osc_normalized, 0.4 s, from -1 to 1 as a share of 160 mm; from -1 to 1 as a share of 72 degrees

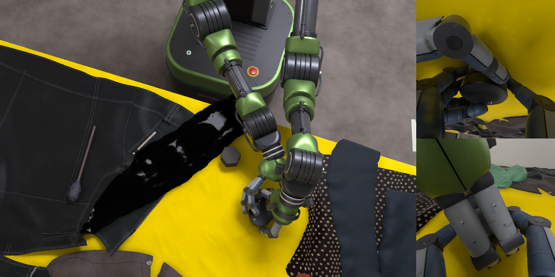R 820 315 40, 97 4 -23, 8 -99 15, 50, tips 0 -33 144, 12 21 143, -12 47 147. L 823 311 19, 11 -37 -92, 91 41 -6, 52, tips 0 35 145, 12 -34 146, -12 -34 147. Camera 1182 262 1398, -35 -10 -93, -31 95 1

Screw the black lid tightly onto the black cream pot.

[-0.013, -0.015, -0.005, -0.003, 0.004, 0.272, -0.14, 0.000, -0.052, 0.006, 0.000, 0.114, 0.017, 0.000, 0.003, -0.003, -0.001, 0.002, 0.000, 0.000, 0.000, 0.000, 0.40, 0.000, 0.000, 0.000, 0.000, 0.000, 0.000, 0.000, 0.000, 0.000]
